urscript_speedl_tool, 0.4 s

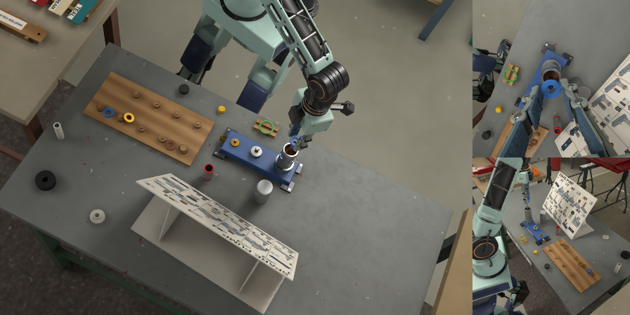R 315 1269 627, -1 100 1, 30 1 -95, 30. Base. Camera 1495, 11 91 40, 99 -12 0

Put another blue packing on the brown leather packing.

speedl(in_tool([0.000, 0.000, 0.077, -0.02, 0.00, 0.00]), a=5)
rq_move(215)
set_base([0.000, 0.000, 0.000])
